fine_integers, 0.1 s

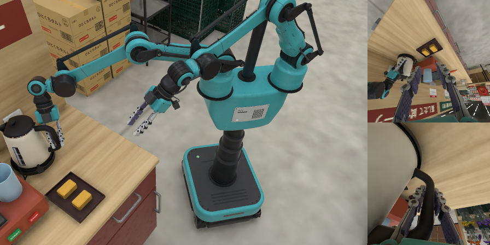R 150 -901 958, 40 9 -91, -10 99 5, 22. L 305 -573 1182, 11 -63 -77, 94 31 -11, 41. Camera 1025 -595 1987, -65 18 -74, 20 98 6
15021,-90135,95830,-1278,27246,986,2188,30487,-57272,118172,14703,21155,-6516,4127

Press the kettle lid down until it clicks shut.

15788,-90210,96204,494,27324,551,0,30482,-57235,118209,14702,21147,-6520,4128
